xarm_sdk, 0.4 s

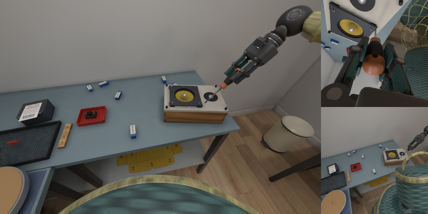R 618 -281 274, -16 56 -81, -97 -26 1, 31. Base. Head 3 46. Camera 131 4 568, 69 4 -72, 6 -100 0
arm.set_servo_cartesian([618.4, -280.9, 273.6, 179.6, 35.4, -75.1])
arm.set_gripper_position(235)
base.move(0.0, 0.0, 0.0)
head.move(3.3, 45.9)

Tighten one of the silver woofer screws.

arm.set_servo_cartesian([612.9, -241.8, 299.7, 179.9, 18.3, -74.9])
arm.set_gripper_position(0)
